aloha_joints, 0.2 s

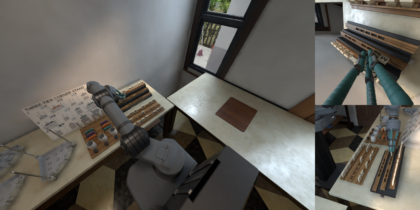R joints -29 27 74 40 -66 78 -58, 740 -100 124, 10 -63 -77, -80 41 -44, 10. Torso joints 774. Base. Camera -1 118 824, 49 -42 -76, -65 -76 0
[-0.499, 0.476, 1.293, 0.707, -1.149, 1.370, -1.009, 0.08, 0.774, 0.000, 0.000, 0.000]

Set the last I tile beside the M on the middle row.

[-0.501, 0.478, 1.302, 0.707, -1.149, 1.361, -0.999, 0.06, 0.774, 0.000, 0.000, 0.000]
